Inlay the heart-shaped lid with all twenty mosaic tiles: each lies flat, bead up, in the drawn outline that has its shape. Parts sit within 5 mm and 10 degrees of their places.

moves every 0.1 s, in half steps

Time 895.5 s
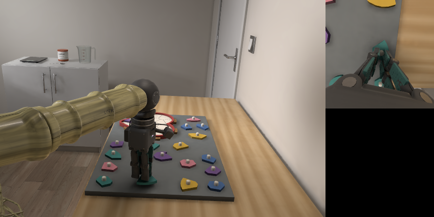C520 R487615431500600500469500405012e416553334

R502470527499518502500
R503476547499532502500
R506480565500544500500
R505484577501552498500e563378557
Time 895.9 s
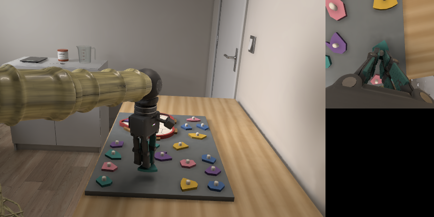C520 R489610442500600499444499417012e426533340

R504486583503556499500e561388568
R504490586502560501500e562404578
R508492595502566501500e565412591
R510496604503572499500e567422607
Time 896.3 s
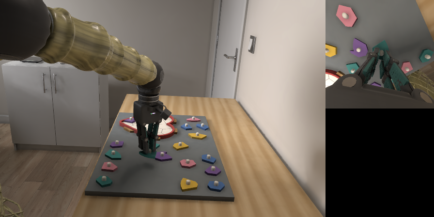C520 R491608462500600499412499453012e441509358

R512498612503578499500e564430612
R510498618503582499500e560440621
R510496625501586498500e556448628
R511496628501588498500e549456631
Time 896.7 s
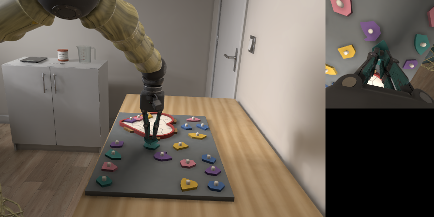C520 R493608488500600499401500514012e455494386

R511498631502592501500e543462637
R511500631503592499500e535468639
R511500631501592498500e526472638
R512500629501590498500e519478638
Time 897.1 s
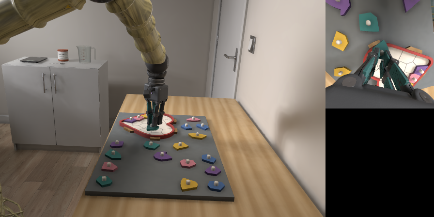C520 R496608517500600499434501575012e463487417

R511500631503590499500e512482638
R512500626503590499500e504488631
R511500621501586498500e499494625
R512502612501578498500
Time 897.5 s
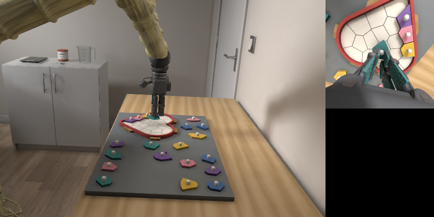C520 R499609544500600499494501600012e464484447

R511504597501568498500
R507508578501556498500
R505510563503544499500e493510562
R505512544503532499500e497514541
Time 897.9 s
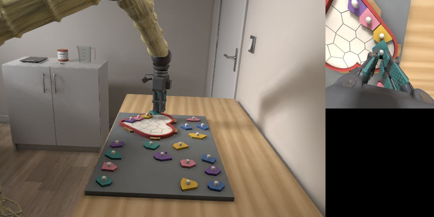C520 R501611560500600500533500594012e462485467

R505512529500522500500e498512532
R501510517500512500500
R501506510501506498500
hold
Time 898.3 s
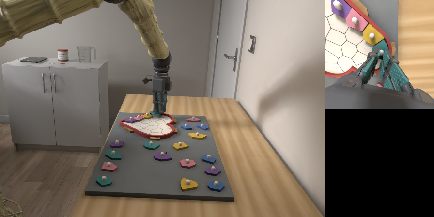C520 R501613564500600500541500591012e462487473

R500502500
R501502498
hold
hold
hold
